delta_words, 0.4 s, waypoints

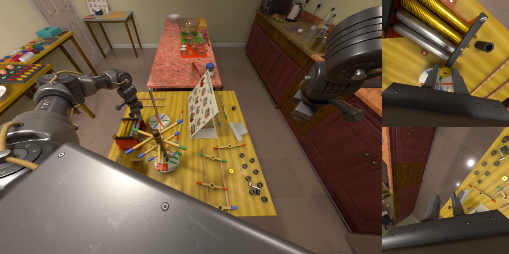R 392 339 304, 42 86 28, -60 49 -63, 26. L -339 645 553, 0 100 0, -36 0 93, 33. Base. Head 22 54. Camera 759, 0 81 59, 100 0 0

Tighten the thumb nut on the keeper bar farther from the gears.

R right 0 tipaway 0 L right 1 down 1 ccw 53 B500500500 E500500
